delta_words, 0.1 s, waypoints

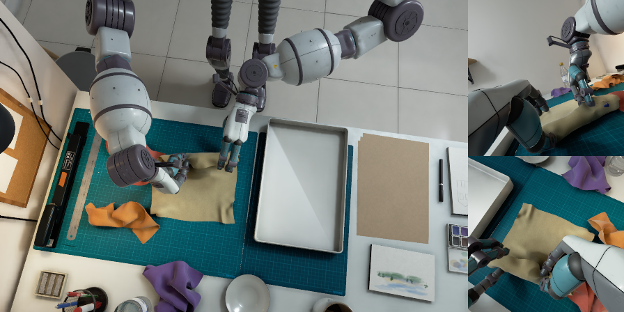R -145 993 284, 28 64 71, 1 74 -67, 9, tips 22 45 152, 30 66 153, 6 81 155. L -22 987 296, -28 80 -53, 0 56 83, 51, tips 22 -22 153, 30 -93 155, 6 -94 155. Base. Camera 1038, 1 96 29, 100 -1 0

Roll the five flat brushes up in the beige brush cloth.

R down 1 near 1 tipaway 0 close 9t500505499i500500500m500497498 L down 3 near 1 tipnear 2 close 4t500498500i500502500m500501500 B500500500
